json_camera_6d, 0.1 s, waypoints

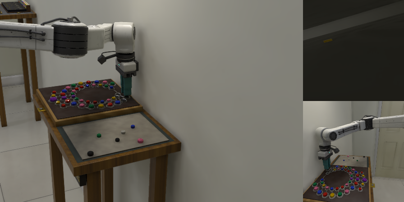R -96 -39 1450, 0 91 42, 40 38 -83, 16. Base. Camera 600, 4 -92 -40
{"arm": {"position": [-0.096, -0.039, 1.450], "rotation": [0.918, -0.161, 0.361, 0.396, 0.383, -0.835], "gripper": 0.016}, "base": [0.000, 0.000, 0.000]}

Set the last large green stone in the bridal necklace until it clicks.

{"arm": {"position": [-0.096, -0.030, 1.454], "rotation": [0.918, -0.161, 0.362, 0.396, 0.383, -0.835], "gripper": 0.000}, "base": [0.000, 0.000, -0.001]}
